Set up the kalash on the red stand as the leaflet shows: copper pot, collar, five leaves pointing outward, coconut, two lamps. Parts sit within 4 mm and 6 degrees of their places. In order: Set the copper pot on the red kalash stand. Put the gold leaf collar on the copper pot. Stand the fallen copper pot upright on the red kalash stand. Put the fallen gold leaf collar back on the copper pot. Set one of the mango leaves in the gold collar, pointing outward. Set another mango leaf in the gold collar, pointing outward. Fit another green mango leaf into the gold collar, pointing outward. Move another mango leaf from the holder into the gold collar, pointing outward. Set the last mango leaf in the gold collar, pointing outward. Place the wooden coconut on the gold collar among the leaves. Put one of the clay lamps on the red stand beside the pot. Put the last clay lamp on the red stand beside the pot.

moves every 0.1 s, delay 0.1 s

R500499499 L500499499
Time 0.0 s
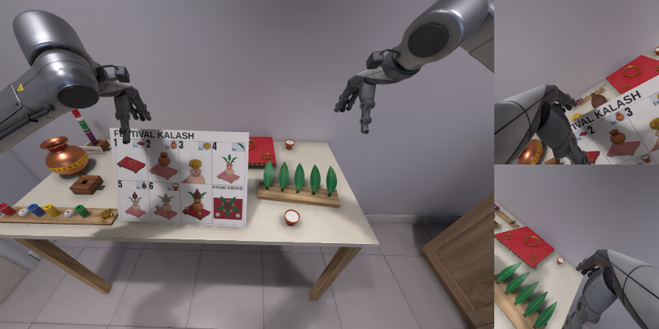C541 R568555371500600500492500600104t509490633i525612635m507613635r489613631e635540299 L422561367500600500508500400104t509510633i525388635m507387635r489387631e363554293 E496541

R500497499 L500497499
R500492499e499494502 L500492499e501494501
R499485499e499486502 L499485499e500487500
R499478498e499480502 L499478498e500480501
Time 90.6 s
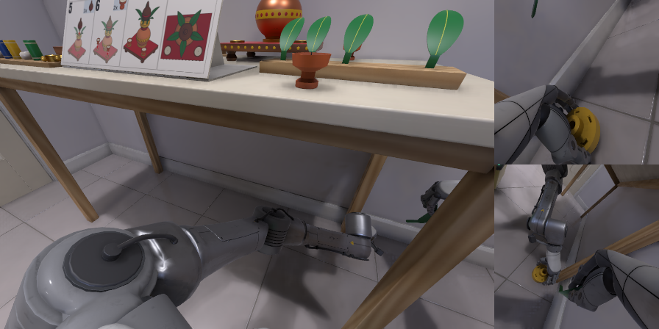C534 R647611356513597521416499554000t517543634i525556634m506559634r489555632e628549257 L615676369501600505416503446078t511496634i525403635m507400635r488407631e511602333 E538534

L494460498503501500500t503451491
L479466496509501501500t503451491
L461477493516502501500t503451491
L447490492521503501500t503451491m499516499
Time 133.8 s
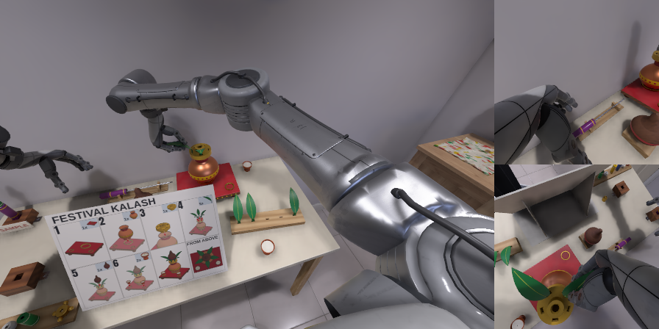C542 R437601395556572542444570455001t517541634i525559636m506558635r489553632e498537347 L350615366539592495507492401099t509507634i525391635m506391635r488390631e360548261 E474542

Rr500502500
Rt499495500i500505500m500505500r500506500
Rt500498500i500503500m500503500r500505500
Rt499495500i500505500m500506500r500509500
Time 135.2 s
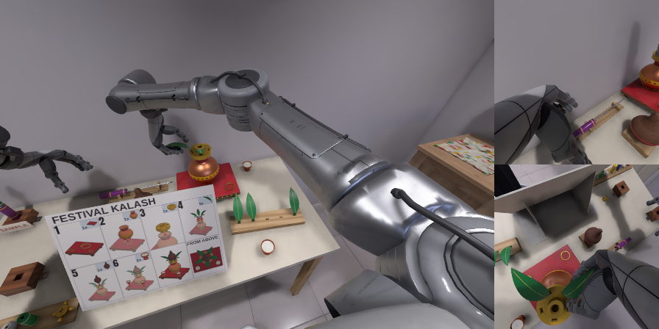C542 R437601394556571542444570455027t515529634i525573636m506573635r489573631e499537348 L350615366539592495507492401099t509507634i525391635m506391635r488390631e360548261 E474542

R482485484492500511500
R481482483491501512500
R489470489494502508500e495487494
R500461497498505504500e496480495
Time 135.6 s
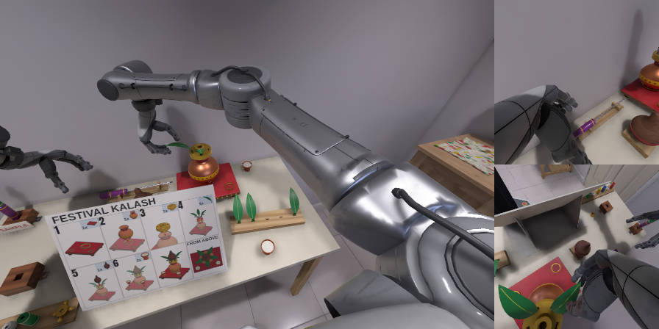C542 R429595388545583534435556449037t514524634i525577636m506578635r489578631e499535347 L350615366539592495507492401099t509507634i525391635m506391635r488390631e360548261 E474542

R520470509500516501500e511483503
R540487521502527499500
R550499528502533497500
R551504527502533497500
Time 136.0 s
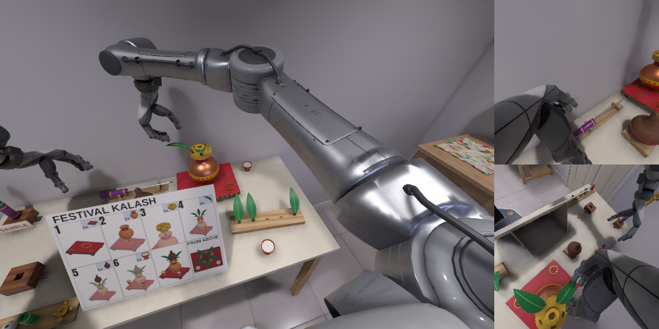C542 R436584392549584523424554465037t514524634i525578636m506578635r489578631e506527351 L351615366539592495507492401099t509507634i525391635m506391635r488390631e360548262 E474542

R548508519502533496500
R547513511502533496500e532501511
R546519501501533496500e535501510
R544524493501533496500
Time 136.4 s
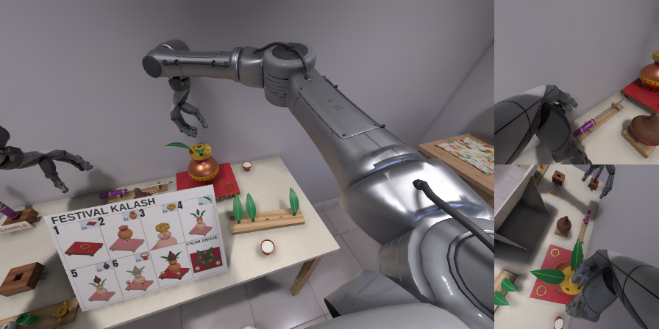C542 R457588400559581498420559507037t514524634i525578636m506578635r489578631e522527356 L350615366539592495507492401099t509507634i525391635m506391635r488390631e360548261 E474542

R541530485500532496500
R539535478499531496500
R538536475499531497500
R537536474498531497500e535507501
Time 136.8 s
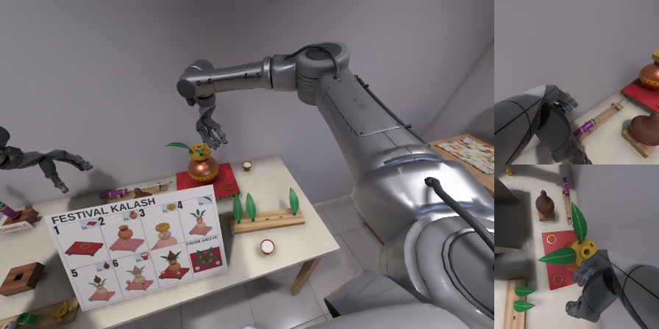C542 R474601393556577470436564543037t514524634i525578636m506578635r489578631e541528359 L350615366539592495507492401099t509507634i525391635m506391635r488390631e359548261 E474542

R537536473498530497500
R537536473498530497500
R537534474497530497500
R535533476497527498500
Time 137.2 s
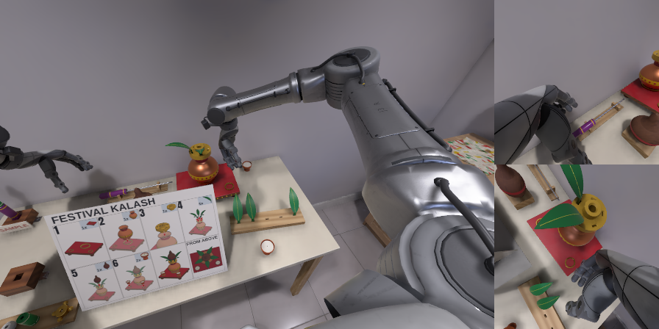C542 R489617381540574446464567565037t514524634i525578636m506578635r489578631e557531359 L350615366539592495507492401099t509507634i525391635m506391635r488390631e359548261 E474542

R524528483498519499500
R513522490499510499500e505509500
R505512496499504499500
R501503498
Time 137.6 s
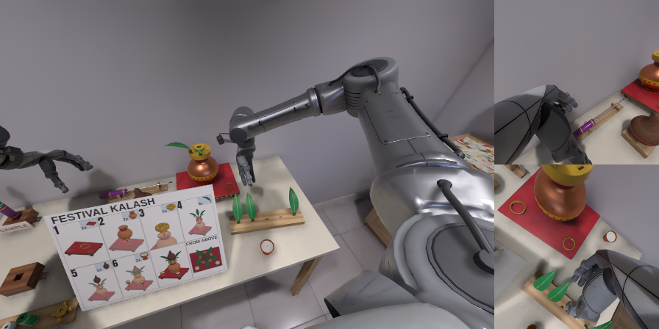C542 R499629373524571434486570571037t514524634i525578636m506578635r489578631e567535358 L350615366539592495507492401099t509507634i525391635m506391635r488390631e359548261 E474542

hold
hold
R501509499501500500500
R500520499
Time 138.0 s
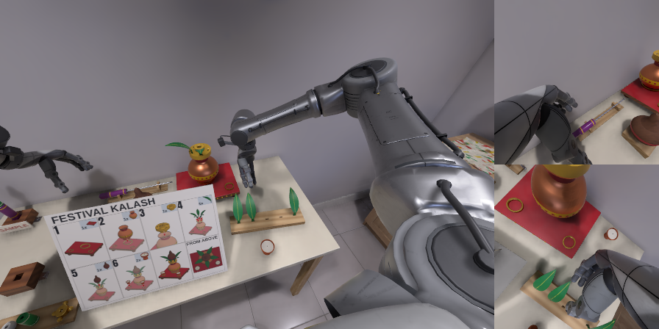C542 R499630373523571433487570570037t514524634i525578636m506578635r489578631e567535358 L350615366539592495507492401099t509507634i525391635m506391635r488390631e359548261 E474542

R500526498500501500500
R500527496498501499500t500503500i500498500m500499500r500498500
R502521488494500497500t501506500i500494500m500496500r500495500
R503514481490500494500t501507500i500493500m500494500r500493500
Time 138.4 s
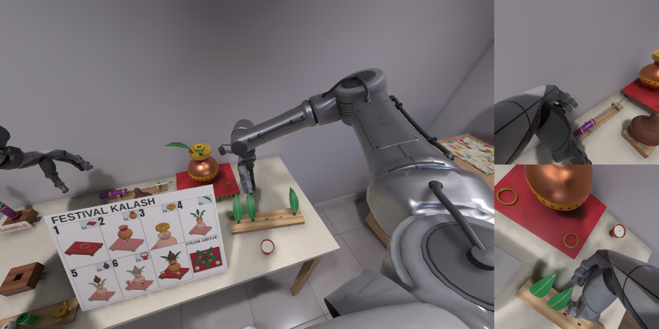C542 R499641372523570433488571570037t514525634i525577636m506578635r489578631e565542359 L350615366539592495507492401099t509507634i525391635m506391635r488390631e359548261 E474542

R503510480490500494500t501508500i500491500m500492500r500491500
R503508483491500495500t501509500m500490500r500495500
R502504490495500497500t500503500i500494500m500496500r500495500
Rt501503500i500495500m500495500r500495500
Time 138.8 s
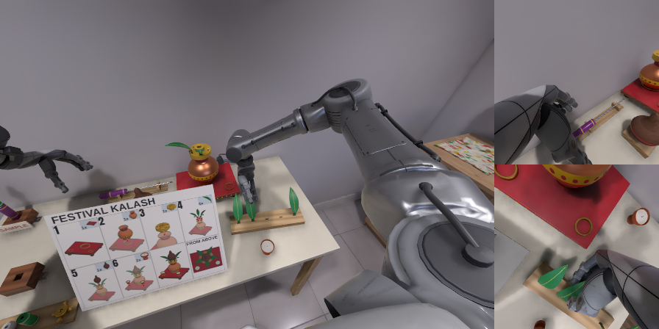C542 R501646364528557423495581558018t516534634i525568636m506569635r489569631e560547360 L350615366539592495507492401099t509507634i525391635m506391635r488390631e359548261 E474542

R501499499500500499500i500498499m500499500
Rt500507498i499496498m500498499
Rt500501500i500499500m500498500
Rt500502499i500499500m500499500
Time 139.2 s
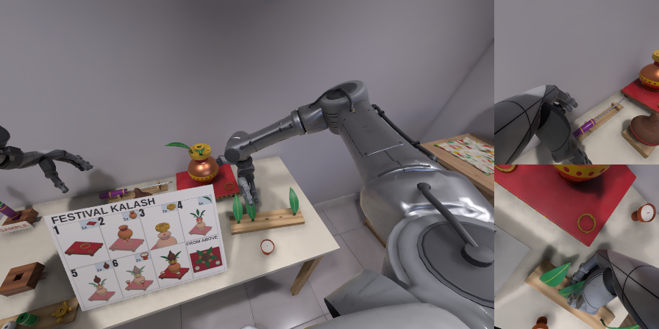C542 R501646363529556422496582557010t516538634i525563635m506565635r489564631e559548360 L350615366539592495507492401099t509507634i525391635m506391635r488390631e359548261 E474542

Rt500505498i500497499m500498499
R500499500t500498500i500501500m500501500
Rt500502500i500499500m500499500r500497500
R500500499t500507498i499497499m500498500r500495500
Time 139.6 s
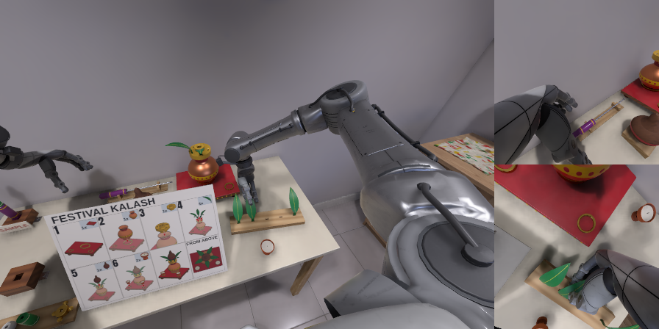C542 R501646363529556422496582557005t517541633i525561634m506563634r489564631e559548360 L350615366539592495507492401099t509507634i525391635m506391635r488390631e359548261 E474542

R500500499t501512497i499494498m500497499r500501500
Rt501510497r500498500
Rt500508497r500498500
Rt500506498m500499500r500496500
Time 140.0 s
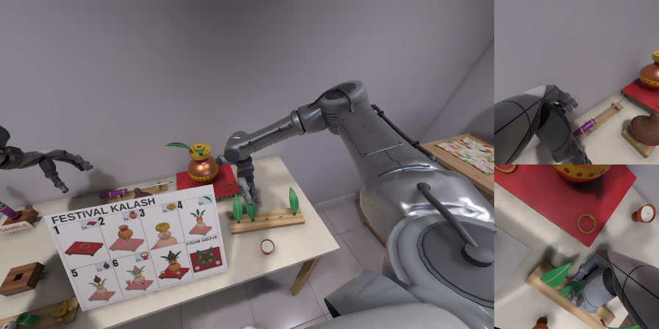C542 R501646364529556422496582557001t517543633i524559634m506561634r489562632e559548361 L350615366539592495507492401099t509507634i525391635m506391635r488390631e359548262 E474542

Rt500508498i499496499
Rt500508497
R502493499501500502500t500509497m500499500
R504480498501500505500t500510497i500495499r500499500e512485498 Le503503504
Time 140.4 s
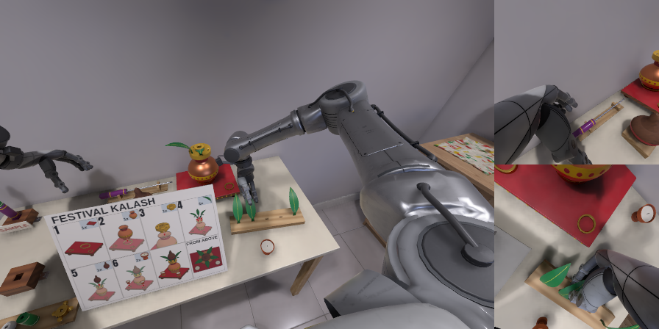C542 R501646364529556422496582557001t517543633i524558634m506560634r489558632e559548360 L350615366539592495507492401099t509507634i525391635m506391635r488390631e359548262 E474542

R504467501502504506500t500508498
R501458507502511505500t500508497i499493497m500498499
R496453516501520504500t500509497i499492497m500496499r500499500
R490452525500528502500t500509497r500499500
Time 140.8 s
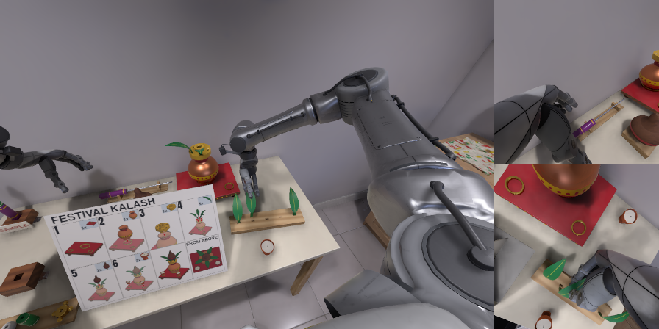C542 R501634365519560422494580560000t518544633i525559635m506561634r489557632e567539359 L350615366539592495507492401099t509507634i525391635m506391635r488390631e359548261 E474542

R487452531500534500500t500509497i499493498m500497499
R486451532499535500500t500510497r500499500e499478497
R486452529499535500500t500510497m500497499
R486451528500535500500t500510496i498493497r500499500
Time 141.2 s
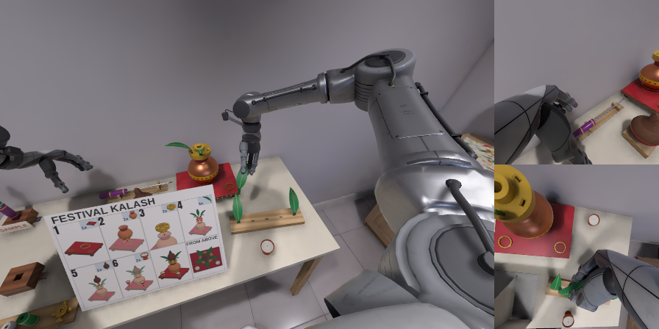C542 R494613377481560422521580557000t518544633i525558635m506560634r489556632e571529356 L350615366539592495507492401099t509507634i525391635m506391635r488390631e359548261 E474542

R486452528500535500500t501510496i498492497
R485454528500535500500t501510496r500499500
R481462525500535500500t501511496e489482498
R477475521500535500500t501511496e484485500
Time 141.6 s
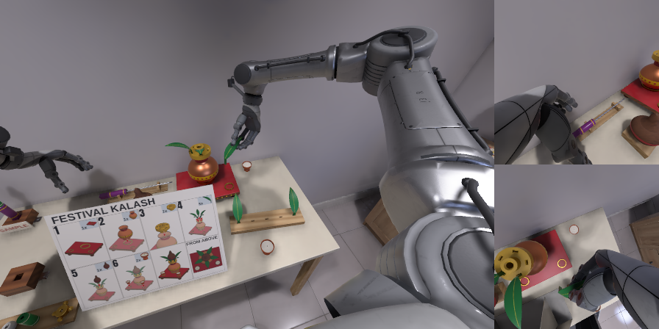C542 R486593391444560443547580538000t518544633i524558635m507560635r489555632e571520354 L350615366539592495507492401099t509507634i525391635m506391635r488390631e359548261 E474542

R474488517499534500500t501511497e482491502
R472498515500532500500t501511497e479495503
R477507510500526500500t501511496
R487516505500515500500t501510496
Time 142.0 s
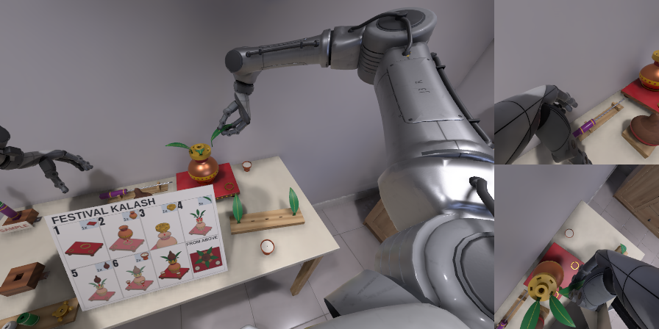C542 R474586401423560477559580509000t517544634i524558635m507560635r489555632e565514354 L350615366539592495507492401099t509507634i525391635m506391635r488390631e359548261 E474542

R495515502501507500500t501510496
R499508499t501510496
R501501498t501510496
Rt501510497
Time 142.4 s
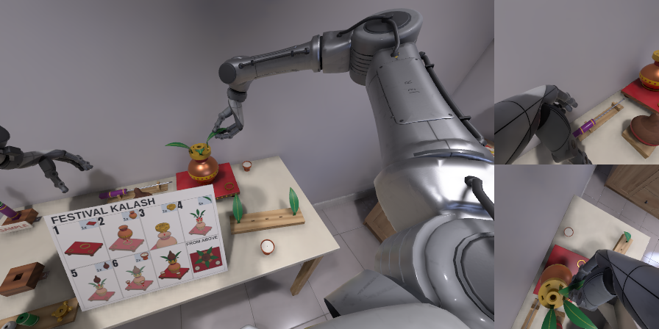C542 R470592403421560489560580501000t518544633i524558635m507560635r489555632e563515355 L350615366539592495507492401099t509507634i525391635m506391635r488390631e359548261 E474542

Rt501511497m500496499
R501501499498501501500t501511497
R501503500495503502500t501511496
R501505500494504502500t501511496i499491497
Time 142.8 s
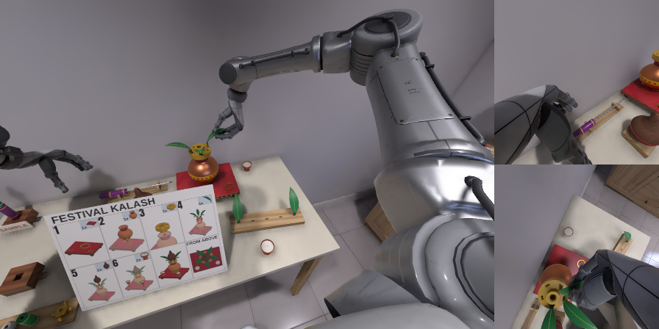C542 R470592403420560489560580500000t517544634i524558635m507559635r489555632e563516355 L350615366539592495507492401099t509507634i525391635m506391635r488390631e359548261 E474542

R501508500496503501500t501511496
R501509499498501501500t501511496
R501510499t501511496
R501507499t501511496
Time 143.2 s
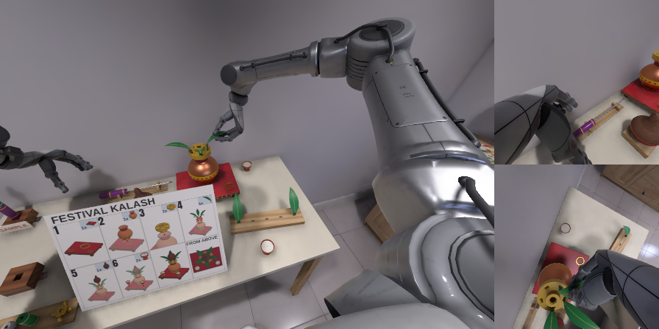C542 R470595403419557488558581492000t517544634i525558635m507559635r489555632e562519356 L350615366539592495507492401099t509507634i525391635m506391635r488390631e359548261 E474542

R501503499t501511496
hold
hold
hold
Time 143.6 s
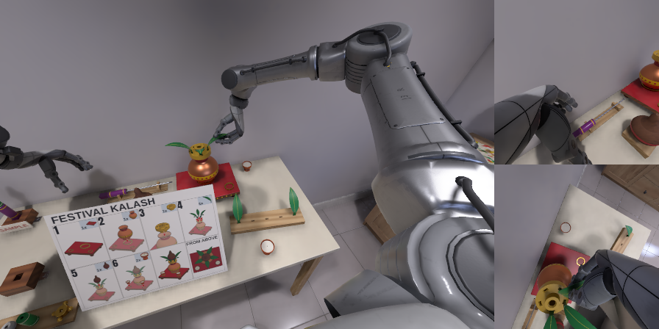C542 R470598403419557488558581492000t517544634i525558635m507559635r489555632e562520356 L350615366539592495507492401099t509507634i525391635m506391635r488390631e359548261 E474542

Rt501506498i499496498m500498499
R500500498499501499500t500501500i500499500m500499500
Rt500499500i500501500m500501500r500501500
hold
Rt500499500i500501500m500502500r500502500
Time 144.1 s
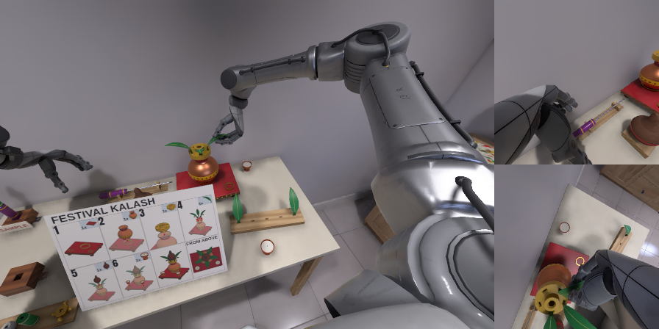C542 R470598403419558488559580491001t517542634i525559635m507560636r489555632e562520357 L350615366539592495507492401099t509507634i525391635m506391635r488390631e359548261 E474542

Ri500502500r500502500
Ri500501500r500501500
Rt500497500i500503500m500503500r500504500
Rt499493500i500507500m500507500r500510500
R501499499t498489500i500510500m500510500r500515500
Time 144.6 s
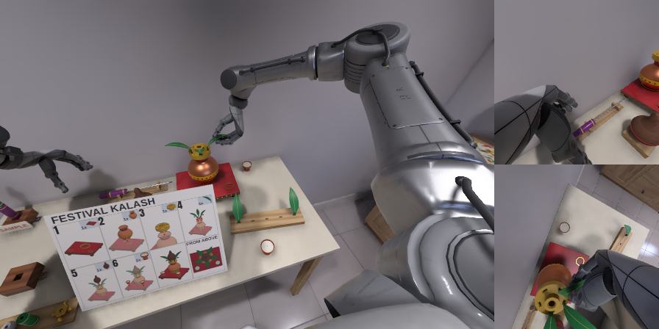C542 R470598403419558488559580491004t517541634i525561635m507562636r489557631e562520357 L350615366539592495507492401099t509507634i525391635m506391635r488390631e359548261 E474542

Rt498490500i500510500m500508500r500513500
hold
hold
hold
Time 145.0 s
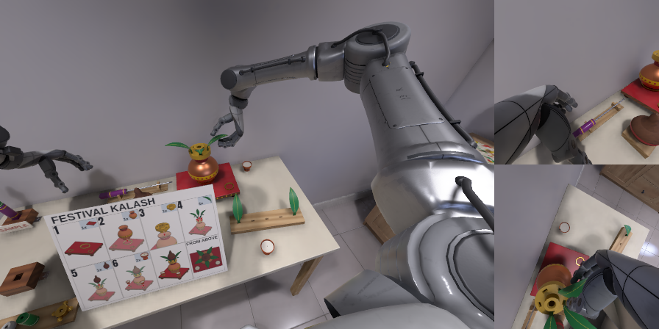C542 R470598403419558488559580491026t515530634i525572635m507572636r489573631e562520357 L350615366539592495507492401099t509507634i525391635m506391635r488390631e359548261 E474542

hold
hold
R512495499500500496500t500498500i500502500m499502500r500502500
R522490499499499492500t499495500i500505500m499505500r500505500
R526480499499499490500m500505500e499486496
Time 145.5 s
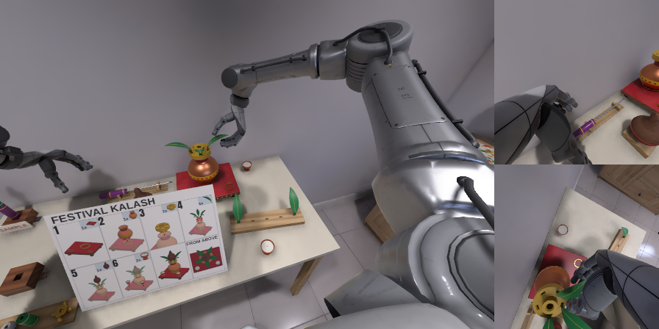C542 R473597403422561488562578491029t515528634i525574635m506573636r489575631e562519356 L350615366539592495507492401099t509507634i525391635m506391635r488390631e359548261 E474542

R525473497500498491500e502482494
R522477485507491497500e520484490
R522490472513482504500e539490486
R523512464516476509500
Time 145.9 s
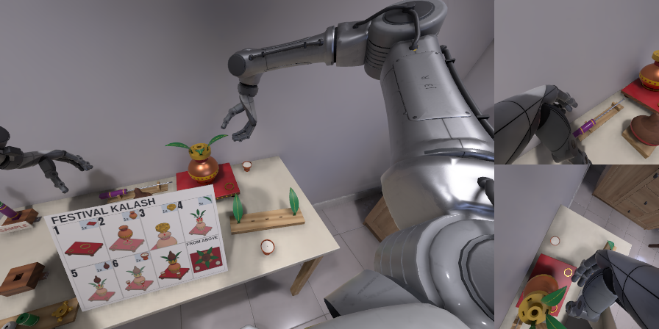C542 R483589399428567485568573502037t514524634i525578635m507578636r489578631e568512353 L350615366539592495507492401099t509507634i525391635m506391635r488390631e360548261 E474542

R522531461516475513500
R519545462513476515500
R516550464510477515500
R514552465508478516500e526530494
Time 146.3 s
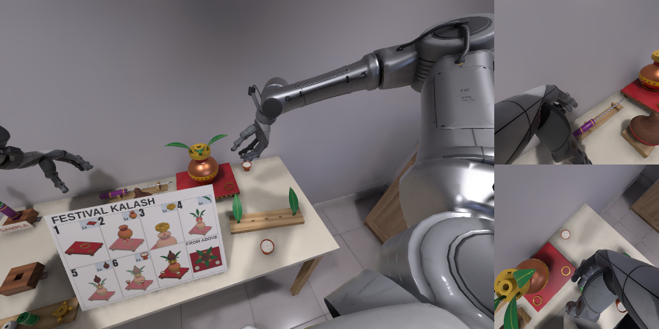C542 R491602383424558472545580540037t514524634i525578635m507578636r489578631e589517346 L350615366539592495507492401099t509507634i525391635m506391635r488390631e359548262 E474542

R513552465507479517500e520530496
R514551466505479517500
R514550469503481516500
R510542479502487512500
